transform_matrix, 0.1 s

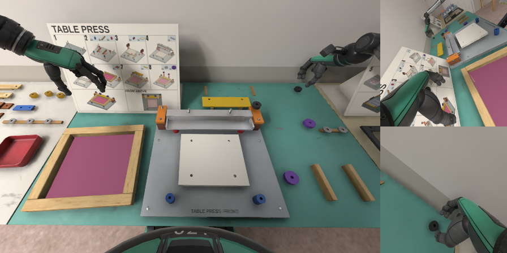R 658 -500 58, 0 -1 -100, 100 0 0, 40, tips 15 19 124, 24 74 125, 6 75 125, -10 40 66, -21 39 60. L 481 322 156, 0 1 -100, -26 97 1, 82, tips 14 2 124, 24 -95 125, 7 -95 125, -10 -40 66, -21 -39 59. Base. Head 0 46. Camera 144 0 439, 57 0 -82, 0 -100 0
right matrix: 0.000 1.000 -0.002 0.658 1.000 0.000 -0.008 -0.500 -0.008 -0.002 -1.000 0.058; gripper: 0.040; thumb: 0.015 0.019 0.124; index: 0.024 0.074 0.125; middle: 0.006 0.075 0.125; ring: -0.010 0.040 0.066; little: -0.021 0.039 0.060
left matrix: -0.966 -0.258 -0.005 0.481 -0.258 0.966 0.012 0.322 0.002 0.013 -1.000 0.156; gripper: 0.082; thumb: 0.014 0.002 0.124; index: 0.024 -0.095 0.125; middle: 0.007 -0.095 0.125; ring: -0.010 -0.040 0.066; little: -0.021 -0.039 0.059
base: 0.000 0.000 0.000
head: 0.001 0.808

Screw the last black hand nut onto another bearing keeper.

right matrix: 0.001 1.000 -0.002 0.656 1.000 -0.001 -0.008 -0.499 -0.008 -0.002 -1.000 0.048; gripper: 0.044; thumb: 0.015 0.016 0.124; index: 0.024 0.077 0.125; middle: 0.006 0.078 0.125; ring: -0.010 0.041 0.066
left thumb: 0.015 0.002 0.124
